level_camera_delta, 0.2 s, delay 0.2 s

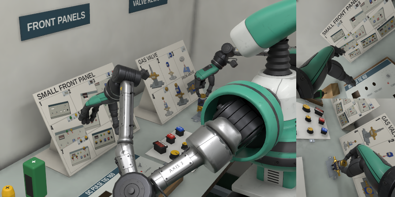R 270 666 1561, 1 100 0, -97 1 -22, 10, tips 16 29 124, 15 63 125, 6 44 68, -10 40 60, -21 39 55. L -115 569 1061, 0 100 0, 78 0 -62, 96, tips 15 12 123, 21 -106 124, 4 -106 125, -13 -107 122, -28 -104 102. Base. Camera 779, 2 41 91, 100 -4 0

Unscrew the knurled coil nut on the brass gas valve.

R498498500500500500490t501518495i503483494m500501495r500501497l500501498 L500500500 B500500500
